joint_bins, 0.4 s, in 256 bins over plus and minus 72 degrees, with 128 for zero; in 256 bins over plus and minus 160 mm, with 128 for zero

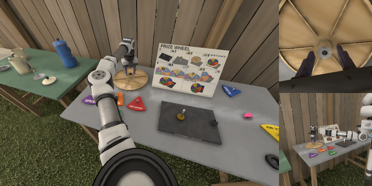R joints -25 94 91 49 86 92 142, 922 6 57, 0 1 -100, 24 -97 -1, 52. Torso joints 578. Base. Camera 249 -7 549, 68 -6 -73, -9 -100 0

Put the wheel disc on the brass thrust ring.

127 125 129 130 129 125 127 44 128 128 128 128
